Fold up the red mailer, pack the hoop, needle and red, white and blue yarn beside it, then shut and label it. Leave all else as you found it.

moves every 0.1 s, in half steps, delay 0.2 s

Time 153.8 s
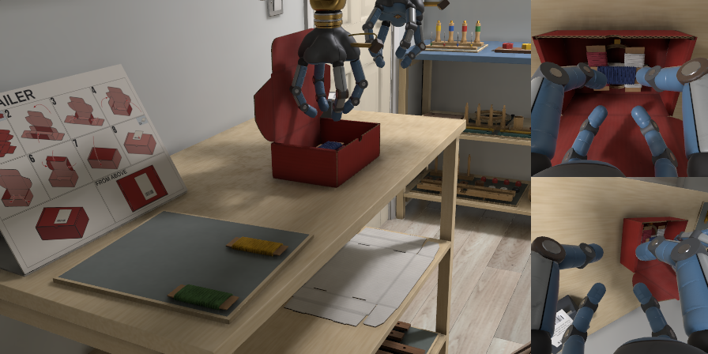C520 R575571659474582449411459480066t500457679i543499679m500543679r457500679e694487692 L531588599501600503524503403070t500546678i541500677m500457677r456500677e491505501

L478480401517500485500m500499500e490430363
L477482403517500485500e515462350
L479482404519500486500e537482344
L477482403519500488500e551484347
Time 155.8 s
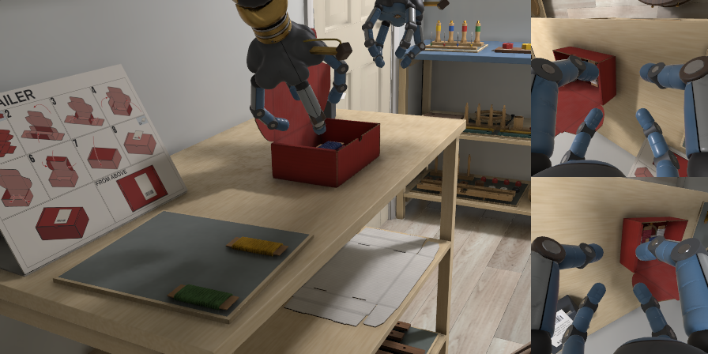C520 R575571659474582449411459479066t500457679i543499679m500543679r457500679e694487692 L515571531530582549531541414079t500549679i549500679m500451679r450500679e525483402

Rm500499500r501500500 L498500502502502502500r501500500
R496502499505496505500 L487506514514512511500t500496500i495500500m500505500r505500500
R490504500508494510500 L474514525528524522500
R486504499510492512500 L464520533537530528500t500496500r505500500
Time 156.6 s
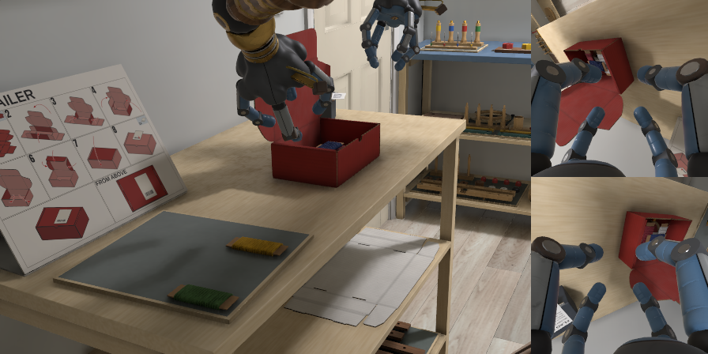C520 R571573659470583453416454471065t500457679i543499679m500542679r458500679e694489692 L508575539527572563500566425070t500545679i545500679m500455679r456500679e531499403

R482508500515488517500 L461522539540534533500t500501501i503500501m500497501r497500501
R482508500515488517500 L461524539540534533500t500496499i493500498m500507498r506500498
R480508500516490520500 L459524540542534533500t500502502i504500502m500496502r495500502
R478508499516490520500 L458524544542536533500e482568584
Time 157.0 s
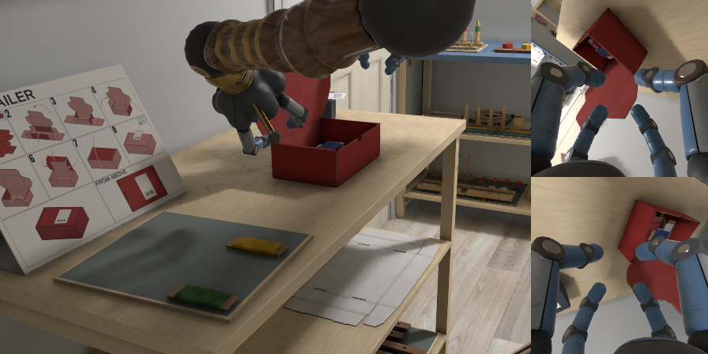C520 R566574660464584460426448458065t500457679i543499679m500542679r458500679e693490691 L498580549531557576465581454059t500540677i538500677m500462677r463500677e536519412

R478508499516488520500 L458524544542536533500e468554593
R477510501518486520500 L466522546540534533500t500501500e466544595
R475510501520486523500 L480518549537530530500e465530589
R475510501521486525500 L501510553523518519500e474518566
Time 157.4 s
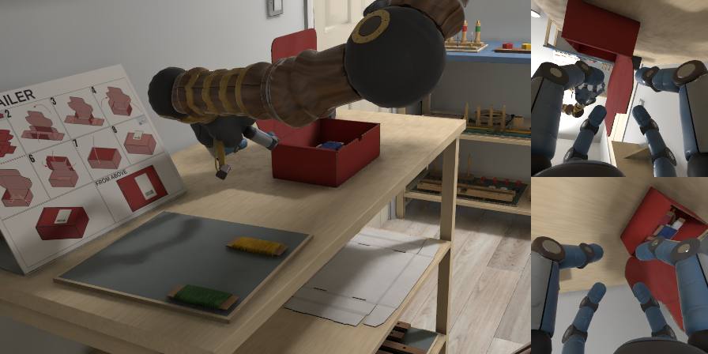C520 R561577660455583466438444445065t500457679i543499679m500542679r458500679e694494690 L489585559542539582437577495063t500542679i541500678m500459679r459500679e533535430

R475510501521486525500 L519504557e488512538
R476510499520486523500 L531500558e497512524
R478510499518486522500 L536498554e500512520
R477508501516488520500 L536498554e499510522
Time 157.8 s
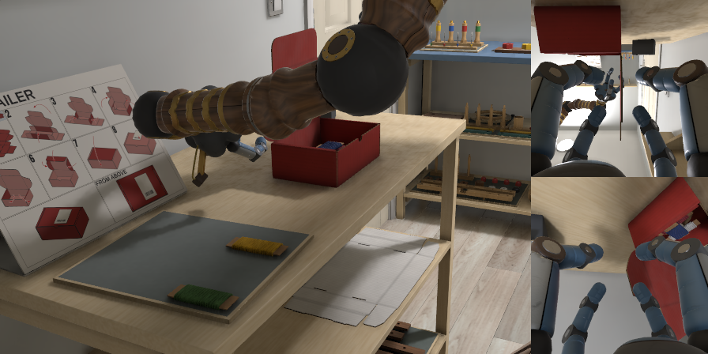C520 R554579661444578473456444430065t500457679i543499679m500542679r458500679e695500687 L488588571550530581428567519064t500542679i542500679m500458679r458500679e528540445

R481508502515492515500 L534498554e499510524
R486508499512492513500 L532498552e499510524
R490504498508494512500 L531498547e497510524
R494500499505498507500 L522498529e499506516
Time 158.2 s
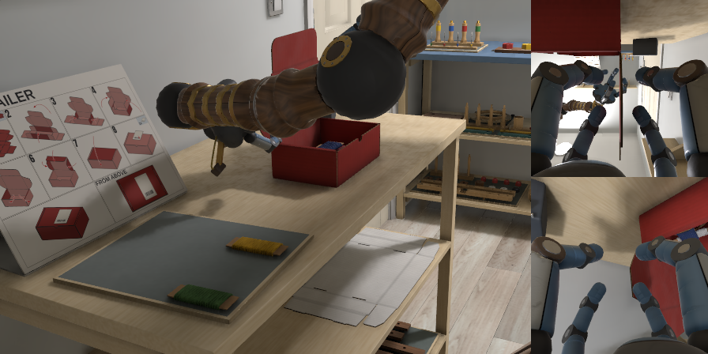C520 R549581662436573477471448419065t500457679i543499679m500542679r458500679e695504685 L495588584549531581428567518064t500542679i542500679m500458679r458500679e528542450

hold
hold
hold
hold
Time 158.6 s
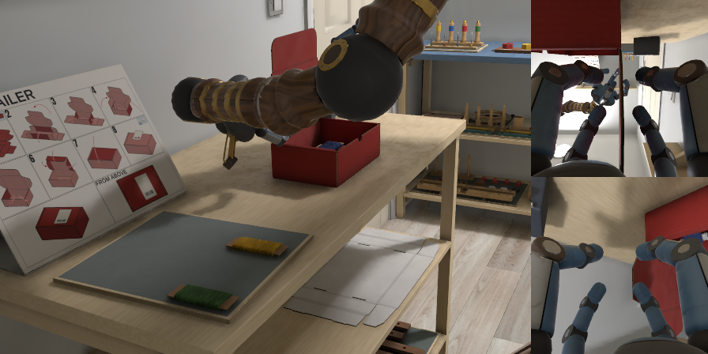C520 R547582662433570477476450417065t500457679i543499679m500542679r458500679e695506684 L500588591549531581428567518064t500542679i542500679m500458679r458500679e528543452

hold
L500498500
R501498496
hold
hold
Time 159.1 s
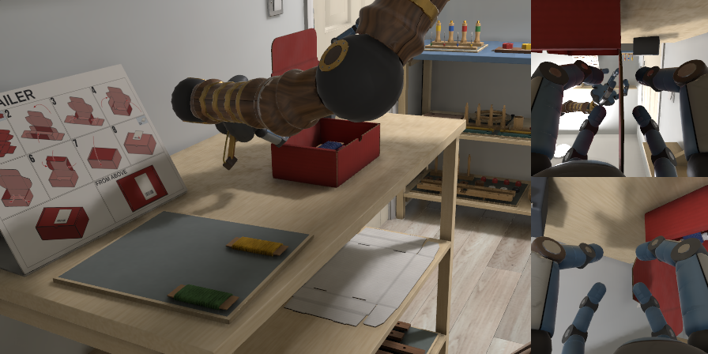C520 R547582662433570477476450417065t500457679i543499679m500542679r458500679e695506684 L500588591549531582428567518064t500542679i542500679m500458679r458500679e528543453

hold
R500498498 Lt500495500i496500500m500505500r505500500
L502498500
L504498503t500495500i495500500r505500500
L504500503t500495500i495500500m500505500r505500500
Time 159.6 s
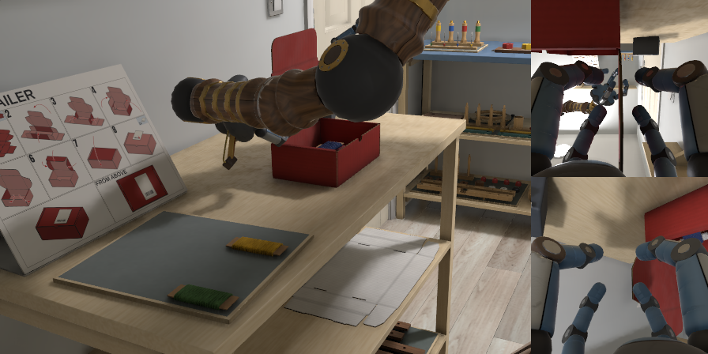C520 R547582662433570477476450417065t500457679i543499679m500542679r458500679e695506684 L500588591549531582428567518060t500540679i540500679m500460679r460500679e528543453

L504498501t500495500i495500500m500505500r505500500
L504498501t500495500i495500500m500505500r505500500
Lt500495500i495500500m500505500r505500500
Lt500495500i495500500m500505500r505500500
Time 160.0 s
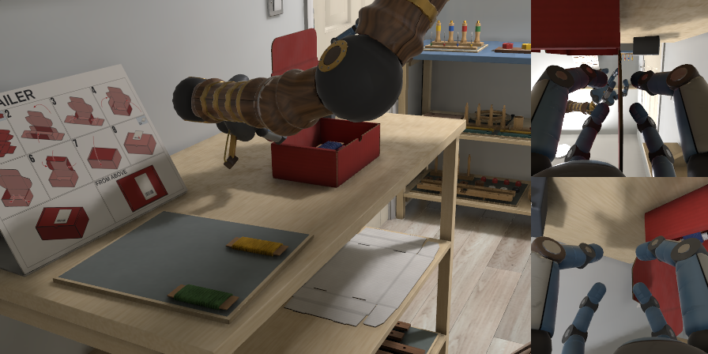C520 R547582662433570477476450417065t500457679i543499679m500542679r458500679e695506684 L500588592549531582428567518048t500533679i534500679m500466679r466500679e528543453

Lt500495500i495500500m500505500r506500500
Lt500495500i495500500m500505500r506500500
Lt500495500i495500500m500505500r506500500
Lt500495500i495500500m500505500r506500500
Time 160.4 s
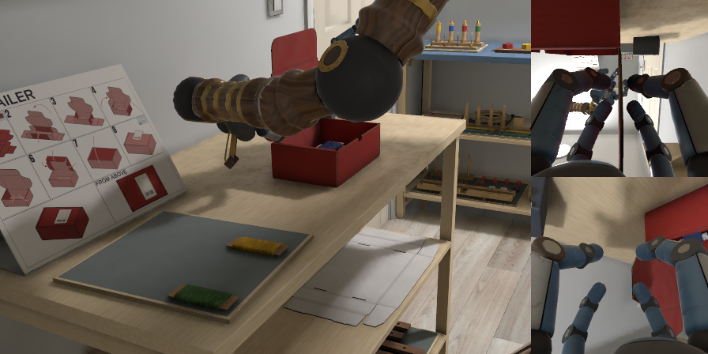C520 R547582662433570477476450417065t500457679i543499679m500542679r458500679e695506684 L500588592549531582428567518036t500527679i529500679m500472679r472500679e528544453

Lt500495500i495500500m500505500r506500500
Lt500495500i495500500m500505500r506500500
Lt500495500i495500500m500506500r506500499
Lt500495500i494500500m500506500r507500499
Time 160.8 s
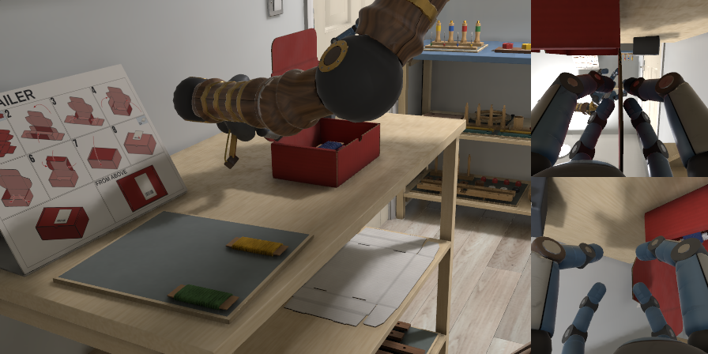C520 R547582662433570477476450417065t500457679i543499679m500542679r458500679e695506684 L500588592549531582428567518024t500521679i523500679m500477679r479500680e528544453

Lt500495500i494500500m500506500r506500500
Lt500495500i494500500m500506500
Lt500499499i498500499m500502499r501500499
R499498494 Lt500492495i488500492m500512492r512500492
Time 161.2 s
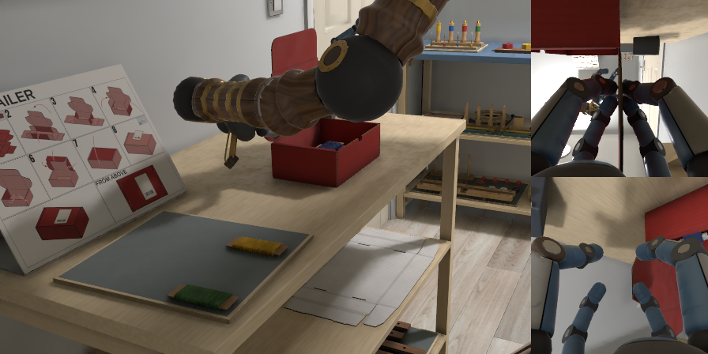C520 R547582662433570477476450417065t500457679i543499679m500542679r458500679e695506684 L500588592549531582428567518011t500515679i517500679m500484680r486500680e528544453

R490498478 Lt500487491i480500486m500520486r521500486
R480498461500502500500 Lt500486491i480501487m499520486r521500486
R475498452500504500500 Lt500483489i477501484m499524484r525499483
R476498450 Lt500481488i473501482m499527481r528499480
